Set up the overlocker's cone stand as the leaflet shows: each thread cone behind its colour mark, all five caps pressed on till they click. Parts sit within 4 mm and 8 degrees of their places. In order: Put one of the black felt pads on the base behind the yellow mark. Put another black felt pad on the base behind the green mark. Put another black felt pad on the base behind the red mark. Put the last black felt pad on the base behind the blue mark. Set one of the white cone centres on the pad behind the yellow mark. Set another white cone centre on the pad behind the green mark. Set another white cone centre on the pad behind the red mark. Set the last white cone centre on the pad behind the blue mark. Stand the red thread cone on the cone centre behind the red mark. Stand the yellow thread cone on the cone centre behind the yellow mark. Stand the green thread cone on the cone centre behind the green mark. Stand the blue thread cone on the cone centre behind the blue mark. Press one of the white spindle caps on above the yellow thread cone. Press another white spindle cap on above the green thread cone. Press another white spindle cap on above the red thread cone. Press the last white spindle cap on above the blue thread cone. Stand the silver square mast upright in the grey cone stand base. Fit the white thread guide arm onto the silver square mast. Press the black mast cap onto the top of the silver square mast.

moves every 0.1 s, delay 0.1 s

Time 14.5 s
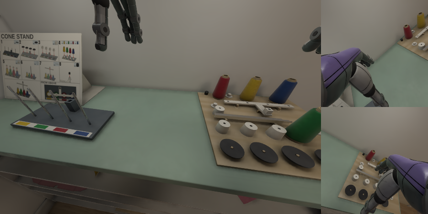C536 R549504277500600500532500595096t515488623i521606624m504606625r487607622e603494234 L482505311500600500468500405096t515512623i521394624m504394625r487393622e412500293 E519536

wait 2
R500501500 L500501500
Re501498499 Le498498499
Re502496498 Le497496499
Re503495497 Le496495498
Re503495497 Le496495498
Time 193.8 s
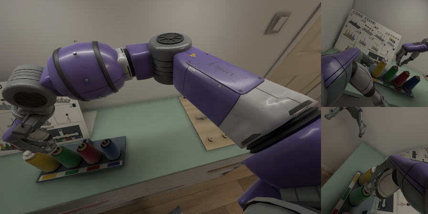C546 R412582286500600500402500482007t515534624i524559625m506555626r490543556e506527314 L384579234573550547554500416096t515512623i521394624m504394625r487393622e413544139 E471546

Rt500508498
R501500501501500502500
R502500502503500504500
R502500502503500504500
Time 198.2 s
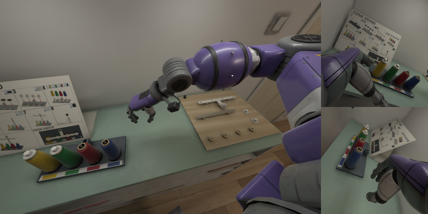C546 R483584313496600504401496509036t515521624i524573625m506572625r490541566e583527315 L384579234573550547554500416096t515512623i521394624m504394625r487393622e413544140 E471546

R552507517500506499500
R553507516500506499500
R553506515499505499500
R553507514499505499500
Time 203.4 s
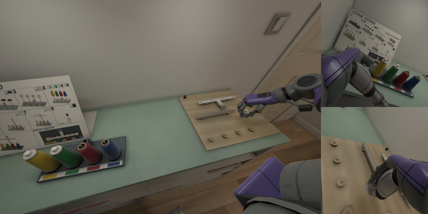C546 R604603336501600500415501553007t515533624i524556625m506556625r490541560e623539255 L384579234573550547554500416096t515512623i521394624m504394625r487393622e413544140 E471546

R444491494500495501500r500501498e500497501
R444491494500495501500r500501498e500498506
R444491495500495501500e498495511
R445492494500495501500r500501499e498495515
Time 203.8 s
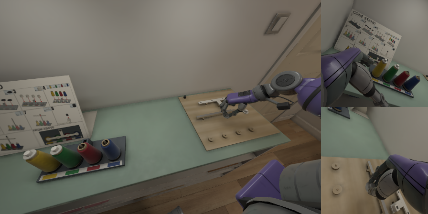C546 R579599333501600500412501547008t515533624i524556626m507556624r490542557e623536256 L384579234573550547554500416096t515512623i521394624m504394625r487393622e413544140 E471546

R445492493500494500500t501508498i499495498m499497499e497496519
R445491492500494500500r500501499e496496522
R445491492500495501500e494496526
R445492491500495501500i499494498e492497529
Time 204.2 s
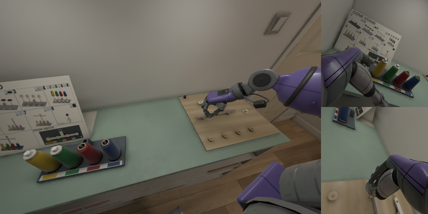C546 R555596330501600500408501539008t515533624i524556625m506556625r490543556e621534264 L384579234573550547554500416096t515512623i521394624m504394625r487393622e413544140 E471546

R446492489500495500500i499495498
R446491488500495501500
R447491488500495501500
R446492487500495500500
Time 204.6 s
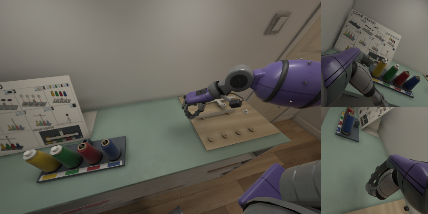C546 R532592326501600500405500532008t515533624i524556625m506556625r490543556e617532278 L384579234573550547554500416096t515512623i521394624m504394625r487393622e413544140 E471546

R447492485500495500500
R447491484500495501500
R447491483500495501500e464494542
R447491483500495501500
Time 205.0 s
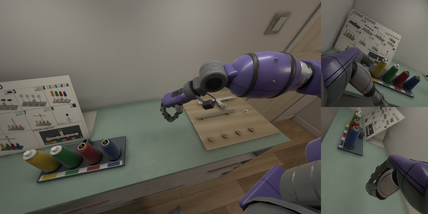C546 R508588319501600500403501525008t515533624i524556625m506556625r490543556e606531296 L384579234573550547554500416096t515512623i521394624m504394625r487393622e413544140 E471546

R447491482500495500500
R448492481500495500500
R447491480500495501500e447493531
R448491480500495501500e446491526
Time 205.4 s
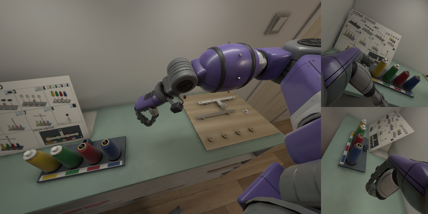C546 R485585312501600500402501518008t515533624i524556625m506556625r490543556e586529313 L384579234573550547554500416096t515512623i521394624m504394625r487393622e413544140 E471546

R449492479500495501500t501510497i498494498m500496498e445493521
R449492479500495501500t501511497i498493498m500495498e444495516
R449491479500495500500t501508498i499494498m500497499e442494511
R449492479500495500500t501509498e443494506
